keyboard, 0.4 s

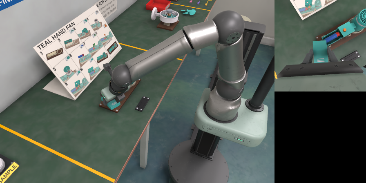R -113 685 666, -30 89 35, 77 0 64, 46. Base. Camera 775, 0 69 72, 100 0 0

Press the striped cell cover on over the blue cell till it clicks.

> d1 r4 w19 e17 x4
